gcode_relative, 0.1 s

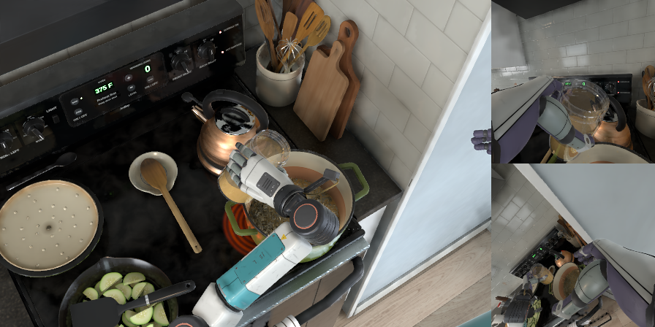R 466 -37 413, -17 94 -29, 95 7 -30, 93, tips 15 -10 122, 21 103 119, 4 105 123, -13 105 119, -28 101 98. L 530 376 266, 73 10 -68, -29 -85 -44, 87, tips 18 5 123, 19 -100 120, 3 -95 123, -12 -95 119, -28 -95 102. Camera -179 405 1330, 55 0 -84, 3 -100 2

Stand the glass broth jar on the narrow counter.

T2 G91 G1 X-0.3 Y-0.3 Z0.1 A-1.3 B0.1 C0.1 S72.4
